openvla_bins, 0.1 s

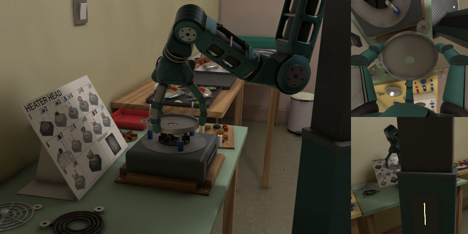R -8 6 982, -1 96 29, 50 25 -83, 123, tips 0 -70 153, 61 35 153, -59 34 153. Base. Camera 517, 1 -95 -30

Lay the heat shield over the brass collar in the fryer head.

129 120 144 128 127 128 187 128 128 128 128 128 128 128 128 128 128 128 128
